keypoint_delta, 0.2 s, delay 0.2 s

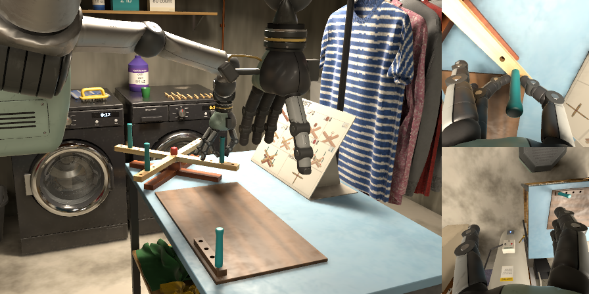R 91 201 668, 0 100 0, -37 0 93, 126, tips 0 -75 145, 23 74 147, 0 74 147, -23 74 147. L 15 475 1509, -1 100 1, 93 1 38, 14, tips 0 16 144, 23 -85 142, 0 -15 146, -23 -77 145. Base. Camera 580, 1 29 96, 100 -2 0

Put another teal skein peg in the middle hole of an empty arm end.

R500500500 L500500500505500502496500498t500503500i500499499m500497500r500497499 B500500500
